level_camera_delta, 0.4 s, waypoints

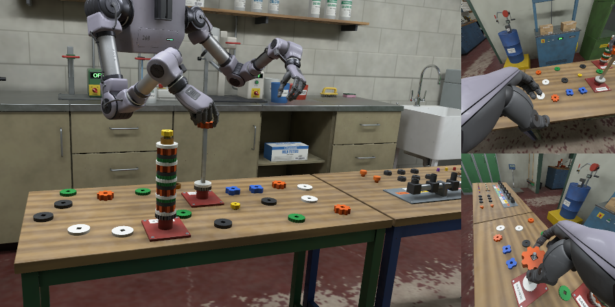R -67 234 1332, 17 89 43, 89 5 -44, 29, tips 14 15 124, 23 74 125, 5 45 63, -12 42 56, -28 40 51. L 228 171 1721, -40 89 -21, -55 -5 83, 45, tips 15 -17 124, 23 -77 125, 5 -77 125, -11 -40 66, -27 -38 59. Base. Camera 493, 1 24 97, 100 -6 0

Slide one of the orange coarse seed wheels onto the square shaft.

R500580500500504501485t503511498i499489498m500500500r500501499l500500500 L500500500t500500500i500500500r500500500l500500500 B500500500
